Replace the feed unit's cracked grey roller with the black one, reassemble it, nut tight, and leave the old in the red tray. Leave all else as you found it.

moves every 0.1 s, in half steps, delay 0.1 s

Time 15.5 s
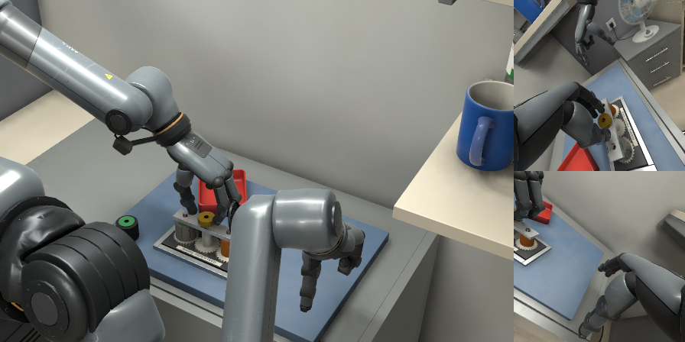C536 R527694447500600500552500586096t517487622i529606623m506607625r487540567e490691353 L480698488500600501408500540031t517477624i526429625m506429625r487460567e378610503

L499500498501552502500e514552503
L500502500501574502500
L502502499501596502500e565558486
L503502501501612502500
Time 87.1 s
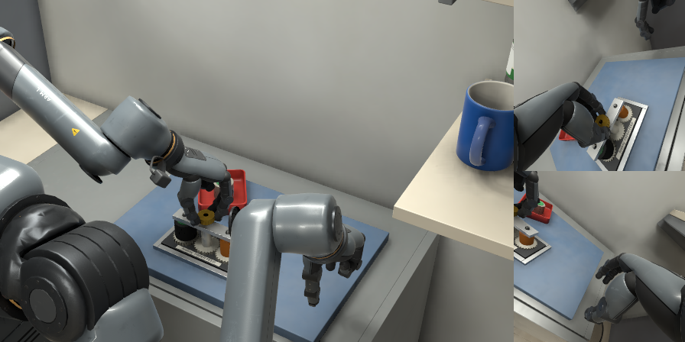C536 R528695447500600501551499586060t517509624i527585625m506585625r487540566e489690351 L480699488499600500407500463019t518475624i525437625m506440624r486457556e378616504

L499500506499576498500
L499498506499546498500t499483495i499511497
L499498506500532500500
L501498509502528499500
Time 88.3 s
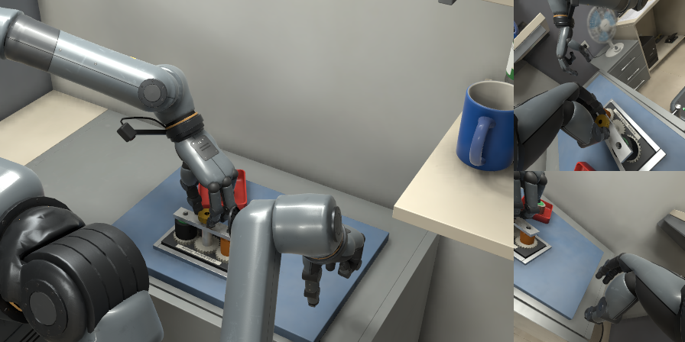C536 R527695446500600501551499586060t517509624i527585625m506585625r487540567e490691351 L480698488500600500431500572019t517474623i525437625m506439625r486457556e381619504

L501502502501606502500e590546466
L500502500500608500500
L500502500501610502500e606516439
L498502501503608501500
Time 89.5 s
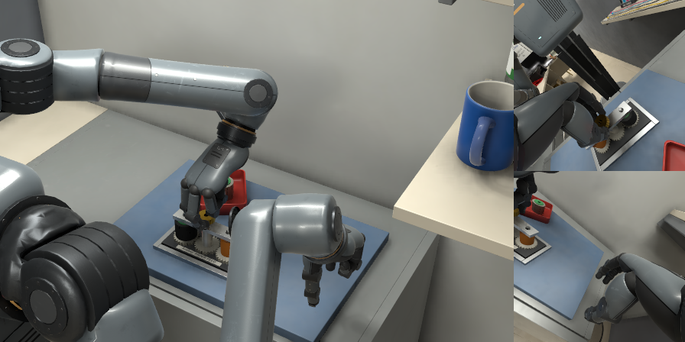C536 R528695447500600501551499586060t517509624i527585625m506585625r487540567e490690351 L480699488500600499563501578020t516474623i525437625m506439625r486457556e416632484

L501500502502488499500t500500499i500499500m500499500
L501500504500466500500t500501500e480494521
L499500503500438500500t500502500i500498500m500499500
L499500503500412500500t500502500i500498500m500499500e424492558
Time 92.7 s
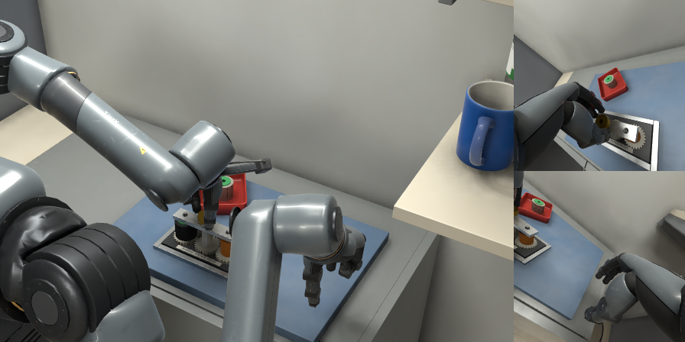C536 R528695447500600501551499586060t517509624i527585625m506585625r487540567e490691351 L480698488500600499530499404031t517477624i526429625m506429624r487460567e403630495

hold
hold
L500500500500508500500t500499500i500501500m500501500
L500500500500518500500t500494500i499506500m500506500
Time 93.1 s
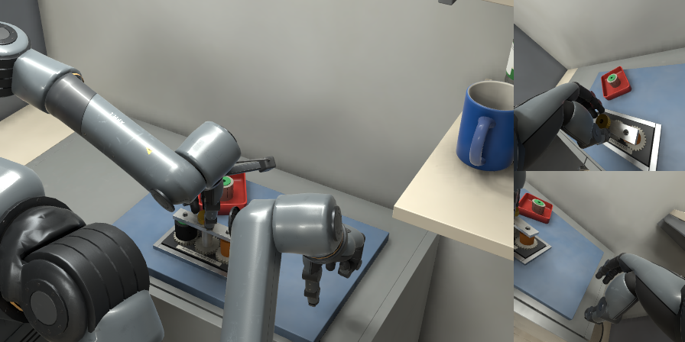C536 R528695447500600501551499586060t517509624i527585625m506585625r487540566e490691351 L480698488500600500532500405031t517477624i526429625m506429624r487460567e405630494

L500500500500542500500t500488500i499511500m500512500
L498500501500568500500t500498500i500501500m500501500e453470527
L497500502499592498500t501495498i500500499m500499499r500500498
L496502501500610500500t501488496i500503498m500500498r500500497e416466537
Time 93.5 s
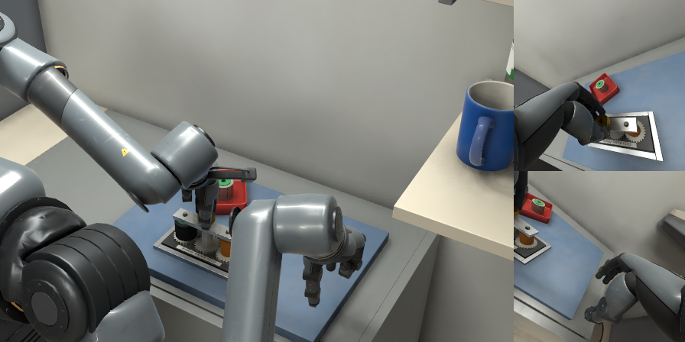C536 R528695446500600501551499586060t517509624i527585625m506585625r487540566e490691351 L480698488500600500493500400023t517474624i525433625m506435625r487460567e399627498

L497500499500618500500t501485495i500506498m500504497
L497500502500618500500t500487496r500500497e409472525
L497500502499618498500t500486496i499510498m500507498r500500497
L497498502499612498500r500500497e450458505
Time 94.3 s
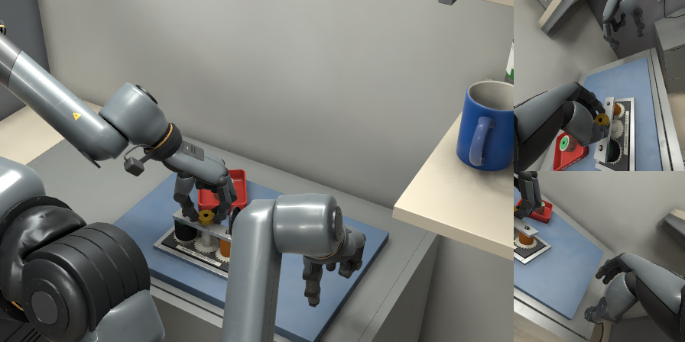C536 R528695447500600501551499586060t517509624i527585625m506585625r487540566e490691351 L479698488500600500400500495020t518470623i525433625m506435624r487460559e375612504

L498498501500536500500
L499498503500536500500e533446478
L500496507500536500500t500487497r500499499
L499498503500538500500
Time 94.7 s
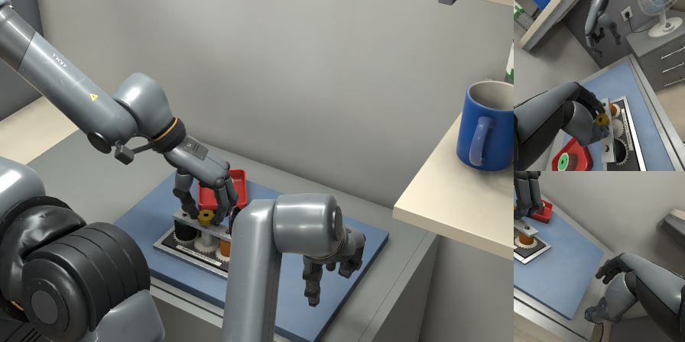C536 R528695447500600501551499586060t517509624i527585625m506585625r487540566e490691351 L479699488500600500403500523020t517470623i525433625m506435624r487459558e380602501

L498498501500540500500
L497498502500540500500t500489497i499508498m500505498r500499499
L498498501501542502500t500487496i499509497e499554510
L500500500501544502500m500506498
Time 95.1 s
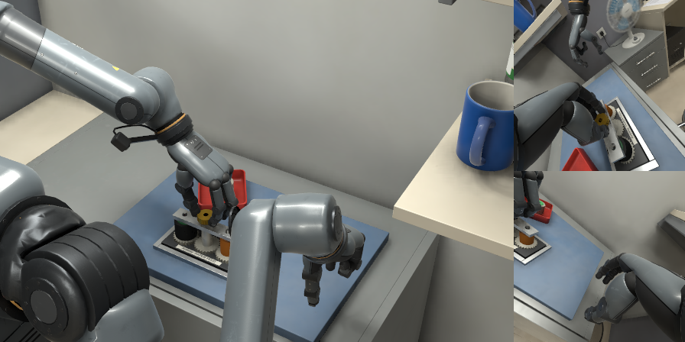C536 R528695447500600500551499586060t517509624i527585625m506585625r487540567e490691351 L479698488501600500414501551020t517470623i525433625m506435624r486457557e378612504

L501500502501564502500
L499500503501592502500e557564491
L498500501500610500500t501488497
L500500500500618500500t501487496m500507497e605534456
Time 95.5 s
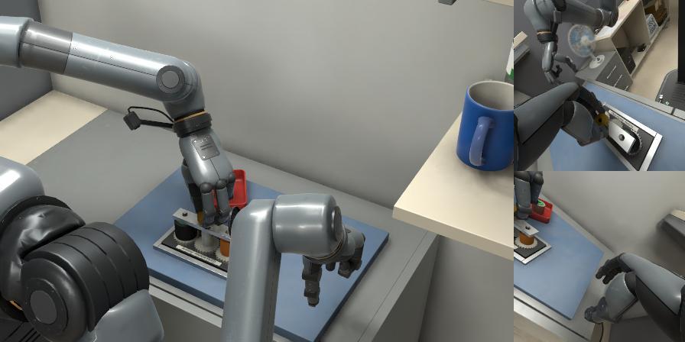C536 R527695447500600500551499586060t517509624i527585625m506585625r487540567e490690351 L479698489500600500454500589020t516470623i525433624m506434624r486457556e385625503

L500500500501620502500
L500500500503618501500
L497498499503600501500e588502437
L497498499503574501500
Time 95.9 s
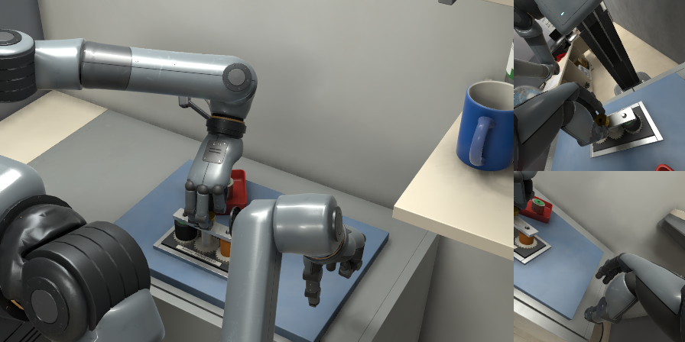C536 R528696447500600500551499586060t517509624i527585625m506585625r487540567e490690351 L480699489501600499539501592020t516471623i525434624m506435624r486457556e408632492

L498498501503544501500
L498498501501518502500
hold
hold
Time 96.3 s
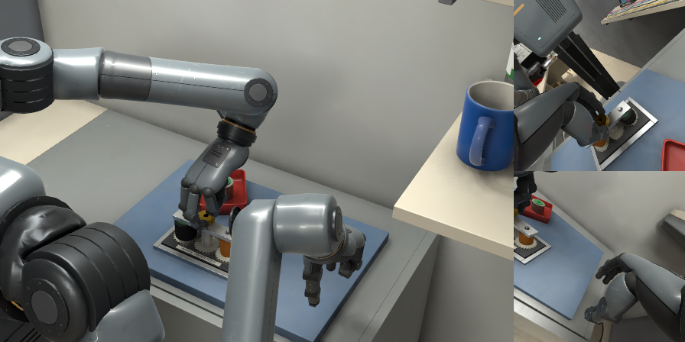C536 R528695447500600501551499586060t517509624i527585625m506585625r487540566e490690351 L480699488500600499563501577020t516471623i525434624m506435623r486457556e416632484

L498498501502492499500t503487496i499507498m500506498
L498498501502482499500t501494499i500503499m500503499
L497498502500458500500t500501500i500499500m500499500
L498498501500430500500t500501500e445496547
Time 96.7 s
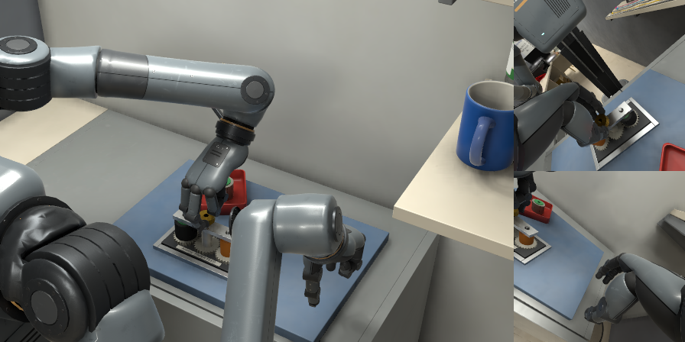C536 R528695447500600501551499586060t517509624i527585625m506585625r487540567e490690351 L480698488500600500555500583021t515472623i525434624m506435624r486457556e415632486

L498498501500406500500t500501500i500498500m500498500
L498498501499390498500t501502500i500498500m500498500e397484566
L498498501499380498500i500498500m500498500
L497498499497382499500e394462547
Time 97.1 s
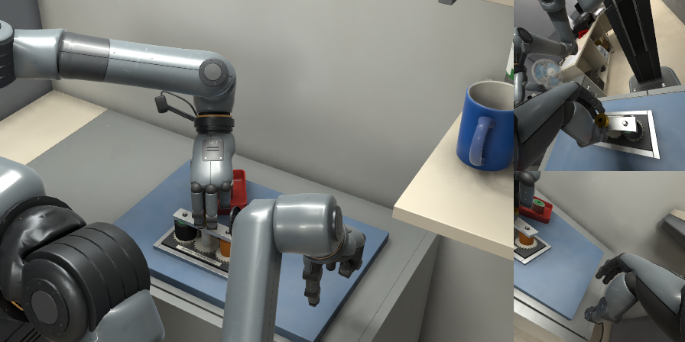C536 R528695447500600501551499586060t517509624i527585625m506585625r487540566e490691351 L479698489500600501486499599026t515474623i526431624m506431624r486457556e399630497

L499498498496392498500t500501500
L500498500498406497500
L500498500499420498500e461428502
L499498498499444498500
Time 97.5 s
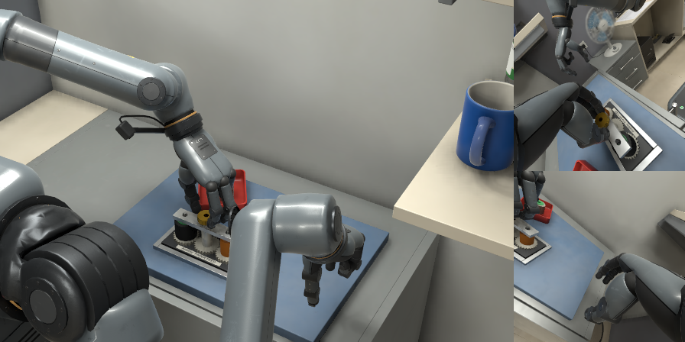C536 R527695447500600501551499586060t517509624i527585625m506585625r487540567e490690351 L479698489499600500421499562028t516475623i526430624m506431624r486457556e381620504

L500498500499466498500
L500500500499474498500
L500500500501474497500e513446484
L500498500502474499500t500501500r500500501e527428472
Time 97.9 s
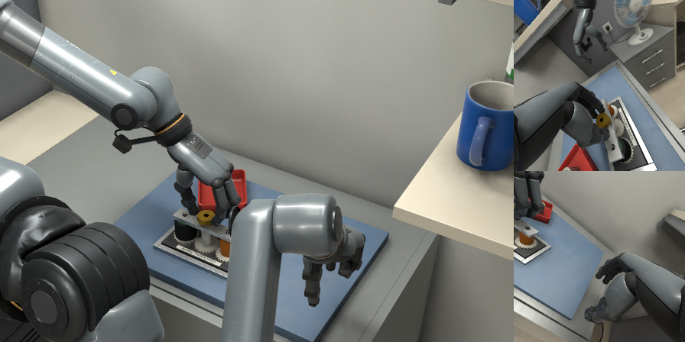C536 R528695447500600500551499586060t517509624i527585625m506585625r487540567e490690351 L479698488500600500407500537028t516475623i526430624m506431624r486457556e379609503

L501498497500476500500r500501502
L498500494498478501500r500502504e508478490
L497500499498476501500t501501500m500499500r500501505e473528518
L497502502498468501500r500501505
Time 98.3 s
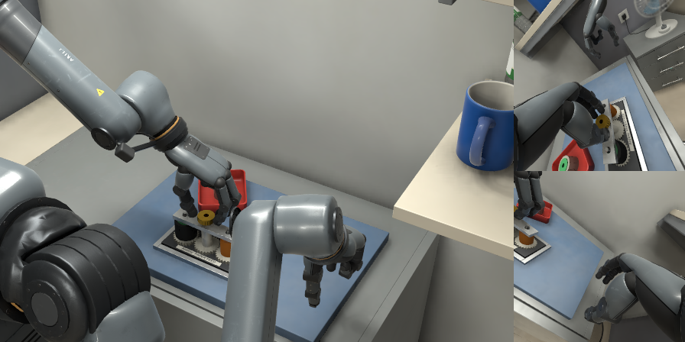C536 R528695446500600501551499586060t517509624i527585625m506585625r487540567e490690351 L479698487499600500402499520029t516476623i526430624m506431624r487459559e384597498

L497502502500450500500i500499500r500501505
L500502500500432500500r500501504
L503500501501422497500e486562514
L504500499502406499500
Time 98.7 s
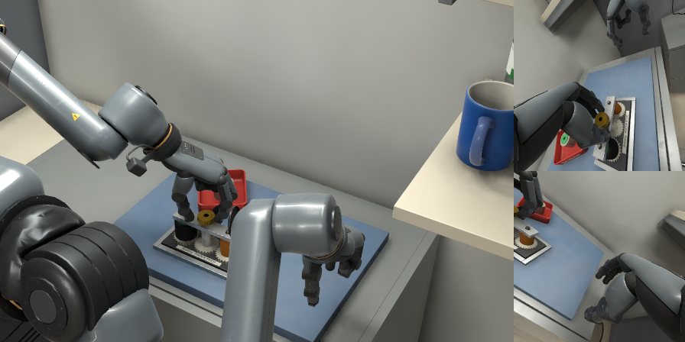C536 R527695447500600500551499586060t517509624i527585625m506585625r487540567e490690351 L479698488499600499402499478031t517477623i526429624m506430624r487460565e375612504

L503500498500390500500r500500501e552536494
L503500498500382500500
L503500498500382500500e589526474
L502500499501382502500
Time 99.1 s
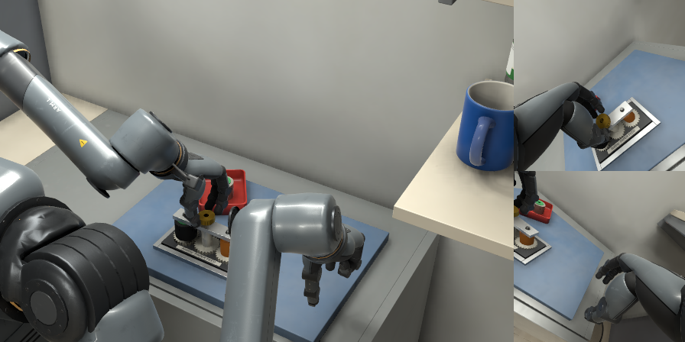C536 R528695447500600501551499586060t517509624i527585625m506585625r487540566e490691351 L480698488501600499449499414030t517477623i526429624m506430624r487460566e384621503

L502500499501384502500e590530459
L501502497501408502500
L501502497499434503500
L499502498499464503500
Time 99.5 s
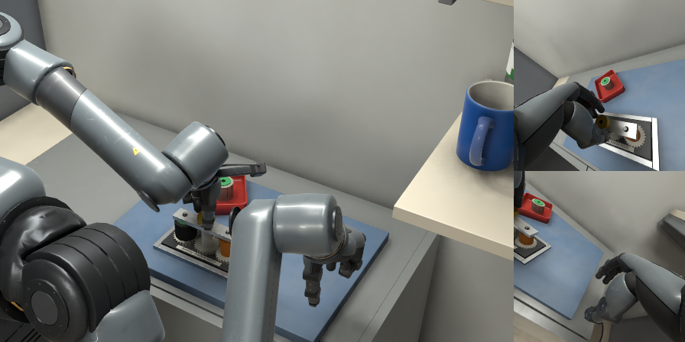C536 R528695447500600501551499586060t517509624i527585625m506585625r487540566e490691351 L480698488501600500523500403031t517477623i526429624m506430624r487460566e402627496

hold
hold
hold
L500500500500508500500t500495500i500505500m500504500
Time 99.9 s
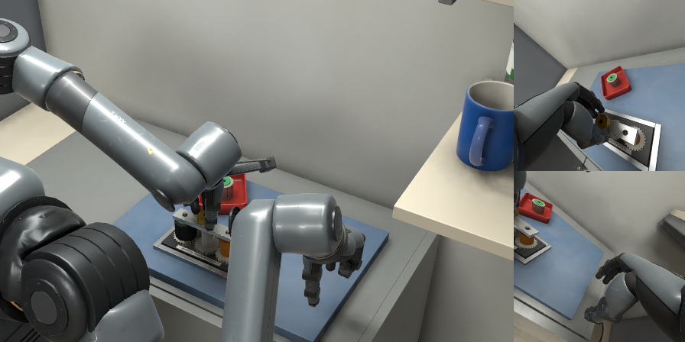C536 R528695447500600501551499586060t517509624i527585625m506585625r487540566e490691351 L480698488500600500533500406031t517477623i526429624m506430624r487460566e405629494

L500500500500518500500t500489500i499510500m500510500
L499500498500542500500t500489500i499511500m500511500
L498500501500568500500t501500500i500498500m500498500e457472529
L498500501499594498500t501494498i500500499m500498499r500500499
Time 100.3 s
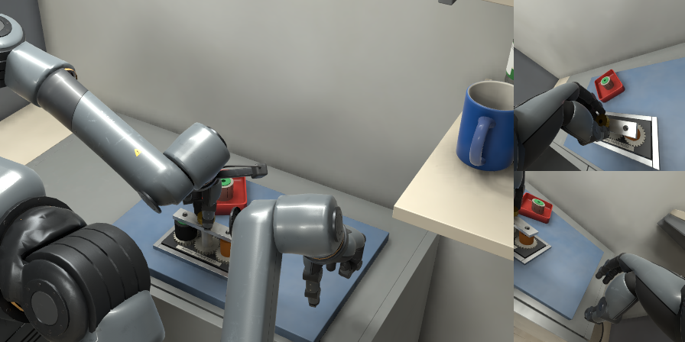C536 R528695447500600501551499586060t517509624i527585625m506585625r487540567e490691351 L480698488500600500510500400021t517473624i525435625m506436625r487460566e402628496

L497502499499610498500t501487495i500503497m500501497r500500497e416464537
L496502501500618500500t501485495i500506498m500505498
L497500502500618500500t500484496i499508499m500508498r500500497e413472525
L496498505499618498500t500486496i499508499r500500497
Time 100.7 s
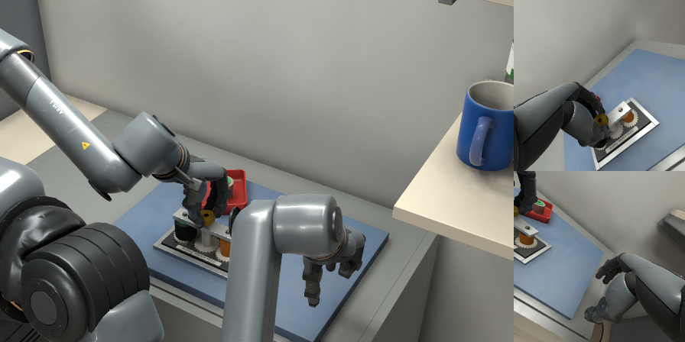C536 R528695446500600501551499586060t517509624i527585625m506585625r487540567e490690351 L480699487499600500434500425020t518470623i525434624m506434624r487460564e386620503

L496498505499612498500e450462505
L498498504499582498500m500508497r500500497
L498498504499546498500
L498498504500530500500r500499497
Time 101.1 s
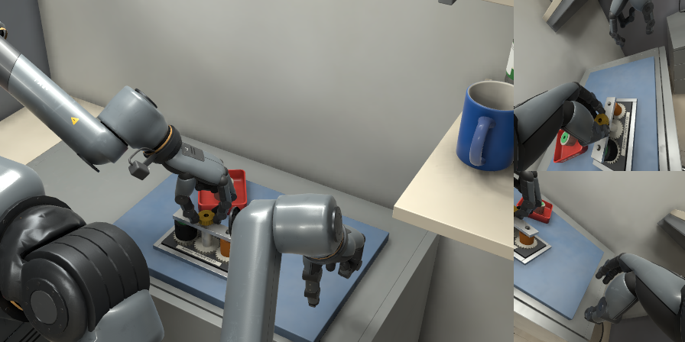C536 R528695447500600501551499586060t517509624i527585625m506585625r487540567e490690351 L479699488500600500401500486020t519470623i525434625m506434624r487460560e375613504

L499498503500528500500
L499498503500528500500
L499498503500528500500t499486496r500499498
L501496504500528500500
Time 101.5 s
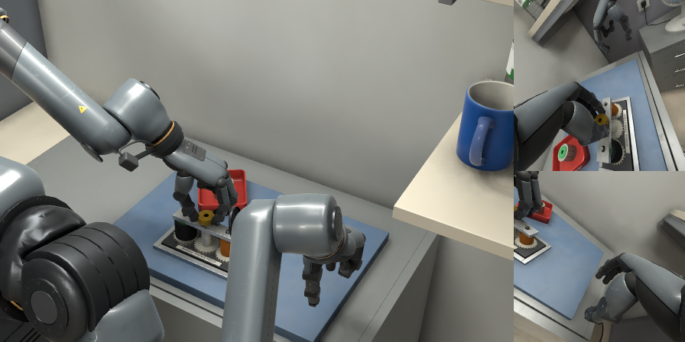C536 R528695447500600501551499586060t517509624i527585625m506585625r487540567e490690351 L479699488500600500400500508020t518470623i525434625m506434624r487459558e377607503

L500496507500526500500
L502496506502528499500
L501498504503534501500
L498500501498538501500
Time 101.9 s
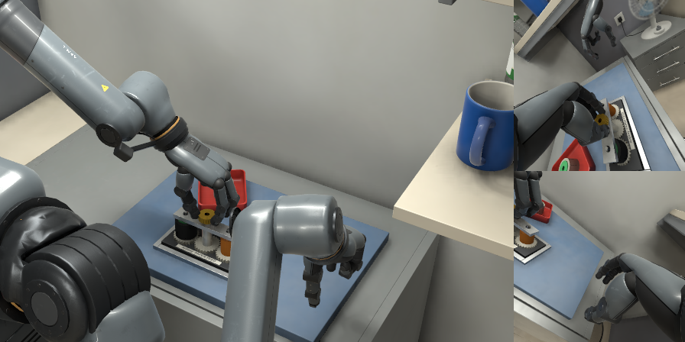C536 R528695446500600501551499586060t517509624i527585625m506585625r487540566e490690351 L479699488500600501405500530020t518471623i525435625m506434624r487458556e383599499

L499498503498538501500
L499498503500538500500e498554511
L500498500500540500500
L501500502501558502500
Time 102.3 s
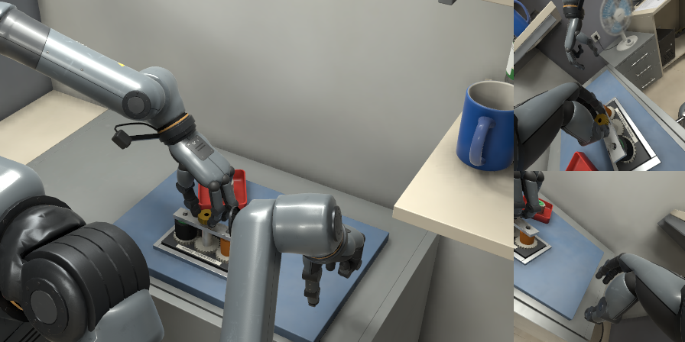C536 R528695447500600501551499586060t517509624i527585625m506585625r487540566e490691351 L479699488501600500418500557020t518470623i525434625m506434624r487458556e379614504

L501500502501586502500e553566493
L501500502500608500500
L501500502501616502500e603542460
L502500499501618502500
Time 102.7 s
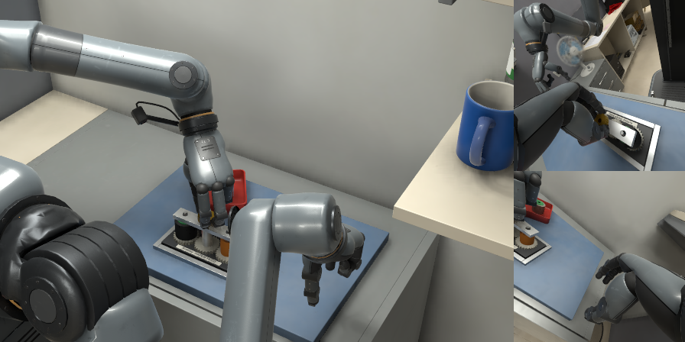C536 R527695447501600500551499586060t517509624i527585625m506585625r487540566e490690351 L479699489501600500471500596020t518470623i525434625m506434624r487458556e389627502

L502500499501618502500e615516431
L502498499501606502500
L501498497502582503500
L499498498502550503500
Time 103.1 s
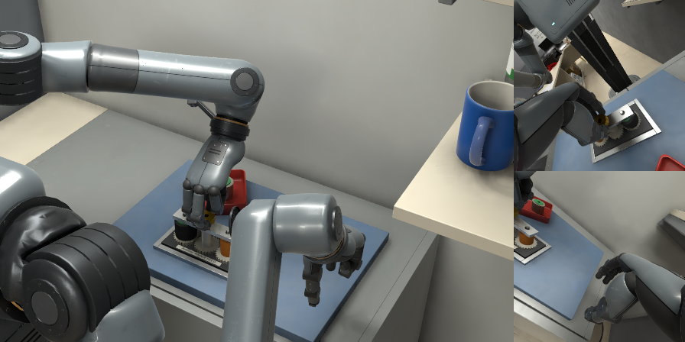C536 R528695447500600500551499586060t517509624i527585625m506585625r487540567e490691351 L480699489501600499550501587020t518471623i525435625m506434624r487458556e411631489

L499498498503522501500
hold
Lt500492498i500505498m500506498r500499500
hold
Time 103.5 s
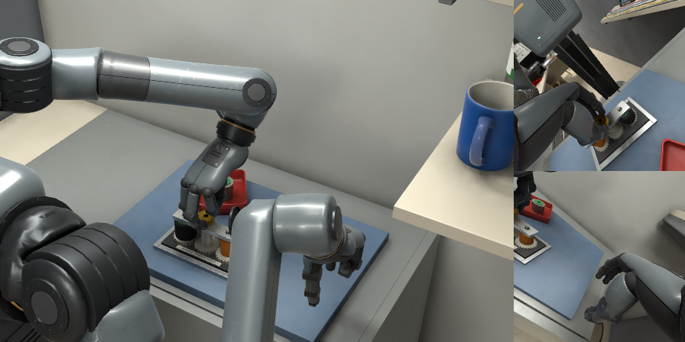C536 R528695447500600500551499586060t517509624i527585625m506585625r487540566e490691351 L480699489501600500563500578020t517471623i525435625m506434624r487458556e416632485

Lt501491498
Li500504499
L499498498
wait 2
L499498498500494500500t500495499i500502500m500502499
L499496498500484500500t500499500i500499500m500500501e494492509
